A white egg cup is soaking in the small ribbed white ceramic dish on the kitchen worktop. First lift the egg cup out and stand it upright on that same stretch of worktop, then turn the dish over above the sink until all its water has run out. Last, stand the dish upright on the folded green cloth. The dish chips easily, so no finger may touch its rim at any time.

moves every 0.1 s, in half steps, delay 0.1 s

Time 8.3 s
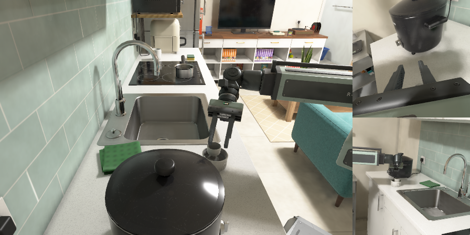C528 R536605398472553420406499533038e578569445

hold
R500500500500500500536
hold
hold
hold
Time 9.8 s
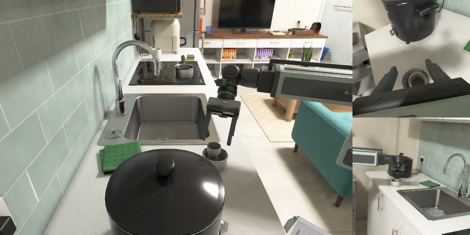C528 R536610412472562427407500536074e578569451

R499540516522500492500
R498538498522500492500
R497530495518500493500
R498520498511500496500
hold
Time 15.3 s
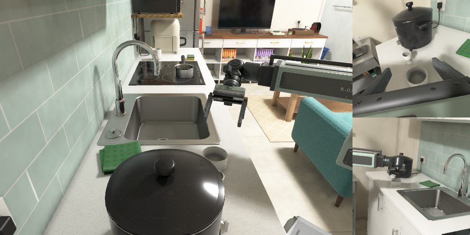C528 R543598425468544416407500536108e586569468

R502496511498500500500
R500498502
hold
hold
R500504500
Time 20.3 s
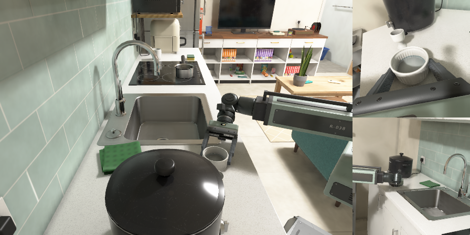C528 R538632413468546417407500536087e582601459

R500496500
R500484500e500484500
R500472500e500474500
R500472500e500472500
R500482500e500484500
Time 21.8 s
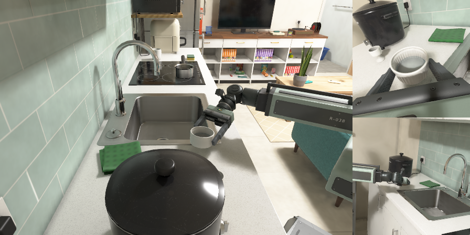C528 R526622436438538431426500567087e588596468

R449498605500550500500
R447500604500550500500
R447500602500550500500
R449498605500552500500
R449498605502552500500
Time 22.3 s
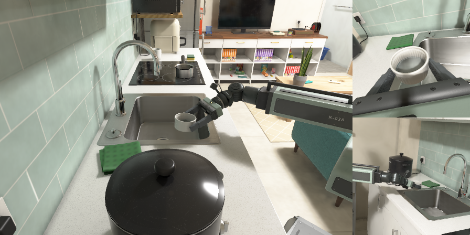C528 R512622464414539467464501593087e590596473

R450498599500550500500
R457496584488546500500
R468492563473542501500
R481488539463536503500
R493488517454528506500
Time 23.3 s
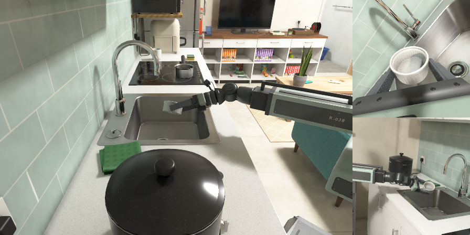C528 R500618488406533503523560577087e584596473

R500486500448518509500
R500486500446516509500
R500486498446516509500
R500488500446516509500
R500486500446514509500
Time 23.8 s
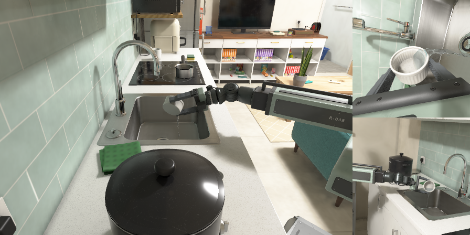C528 R500615488404528503527591532087e585596473

R500486500448514509500
R500486500448514509500
R500482500445512511500
R502478500445512512500
R502474500447512513500
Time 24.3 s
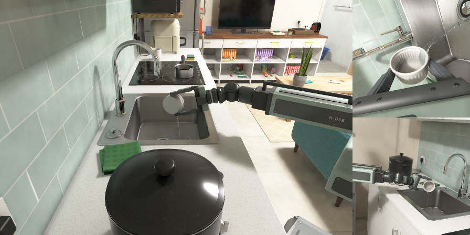C528 R500611488403522502521595479087e586596473

R500468498447510515500
R500464500446508517500
R500462500448506519500
R500460500446506519500
R500460500446504519500
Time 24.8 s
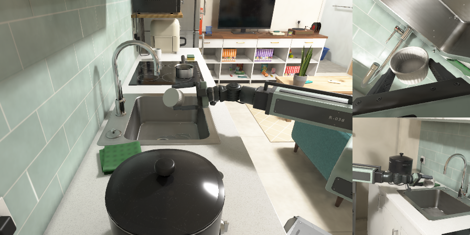C528 R500603488400510502506574432087e587596473

R500460498448502519500
R500460500448500519500
R500462500448498519500
R500464500450498517500
R500470500461498513500
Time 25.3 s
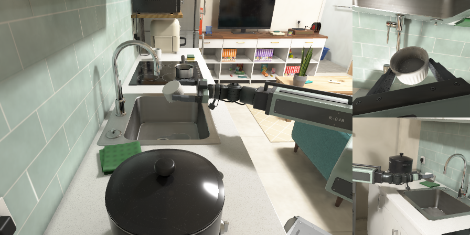C528 R500593488400494502496531405087e588597473

R500478498476498508500
R500488500489498504500
R500494500496500501500
hold
hold
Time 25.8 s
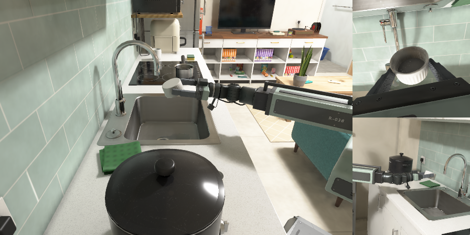C528 R500589488401489502496514401087e587597473

hold
R498502498511502498500
R497506493525502494500
R494514489544504492500
R492520486559506490500
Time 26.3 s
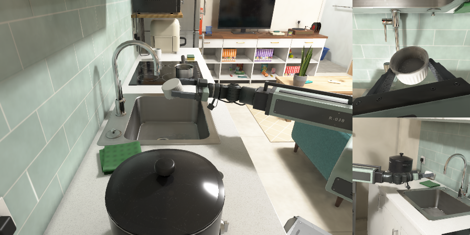C528 R499590487400491502495527404087e587596472

R489524482571504488500
R487526481577502487500
R487526479580502486500
R487528479580500486500
R487528479580498486500
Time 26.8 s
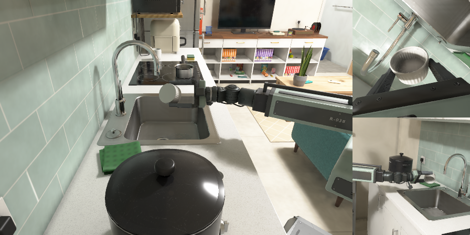C528 R496597482400501503499584446087e585596468

R485528479580496486500
R484526475580494486500
R479526468580492486500
R471528456580490486500
R465528447578490485500
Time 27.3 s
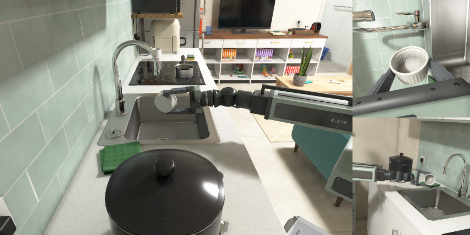C528 R491605474401512503513597520087e580596462

R455526433576488485500
R447526419572486486500
R444524415563486487500
R444520413555488489500
R443518411553486489500
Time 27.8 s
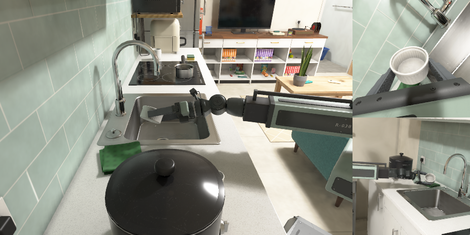C528 R477612454403523504517561578087e568596447

R441518412551484489500
R443520413551484489500
R443520413550484491500
R447520419546484490500
R457524433539486489500
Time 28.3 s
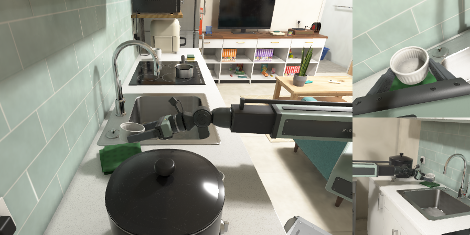C528 R461617430405531503508515599087e551596427

R475532459523492484500
R491538484507496483500
R498530500500498486500
R500520502499500492500
hold
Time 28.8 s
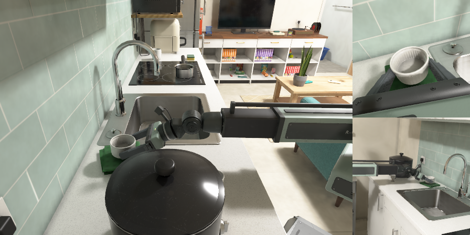C528 R456625423410543503503499600087e541596419

hold
R502500500500500500500
hold
hold
R500500500500500500500
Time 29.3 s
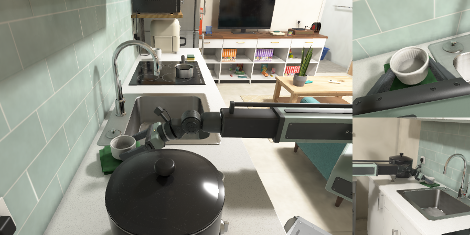C528 R456626423411544503503500600087e541596419

R500504500500500498523
hold
hold
R500500500
hold
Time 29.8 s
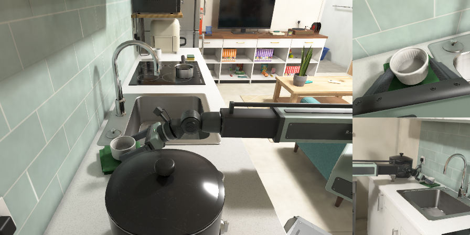C528 R456627423411545503503499600109e540596419

hold
hold
R508498499500500502500
R520494500499500504500
R537488498499500506500
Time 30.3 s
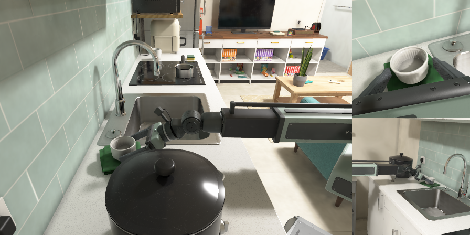C528 R457626423411545503503500600110e541596419

R549486499499500508500
R553484497501500508500
R551484499501500508500
R539486499501500506500
R524492500499500504500
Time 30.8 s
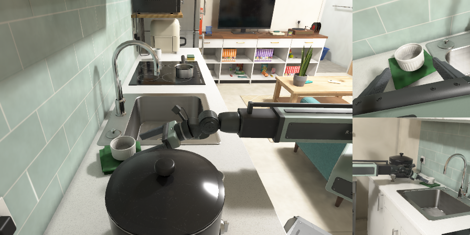C528 R471622422408539503503500600110e555596419

R511496498500500502500
hold
hold
hold
hold
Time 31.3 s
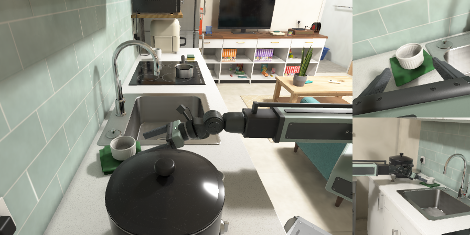C528 R473621422407538503503500600110e559596419

hold
R500490502e500492500
R500474500e500474500
R500458500e500462500
R500448500e502456500
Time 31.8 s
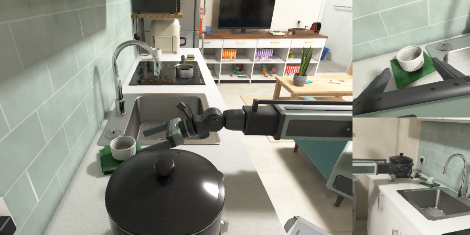C528 R473618422407538503503500600110e559594419

R500444500e502456500
R500446500e502456498
R500454500e500456500
R500470500e496462499
hold
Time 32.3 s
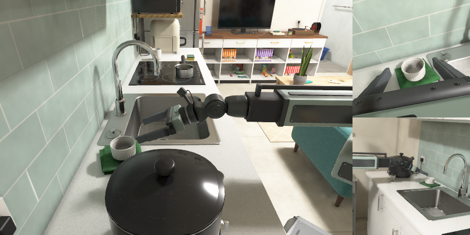C528 R473605422407537503503500600110e559581419

R500498500
hold
hold
hold
hold
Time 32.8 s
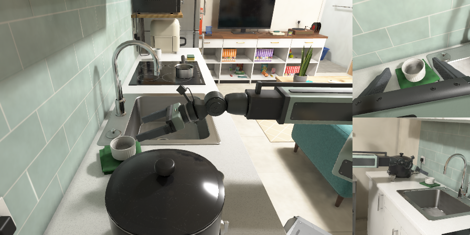C528 R473604422407538503503500600110e559579419

hold
hold
hold
hold
hold
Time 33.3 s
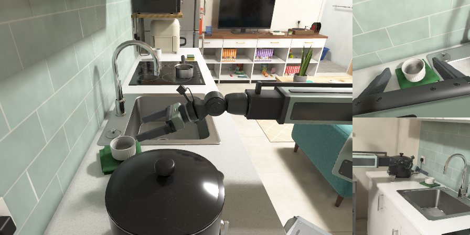C528 R473604422407538503503500600110e559579419

hold
hold
hold
hold
hold
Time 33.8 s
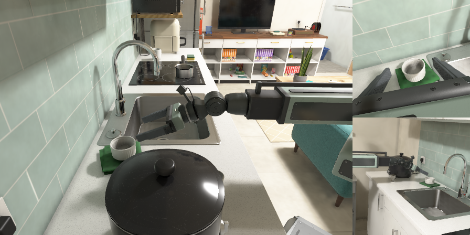C528 R473604422407538503503500600110e559579419

hold
hold
hold
hold
hold
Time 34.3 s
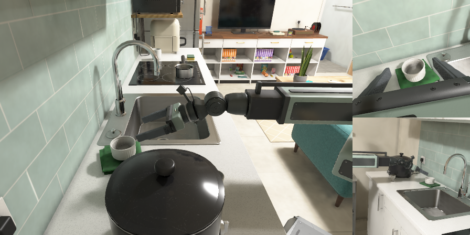C528 R473604422407538503503500600110e559579419

done
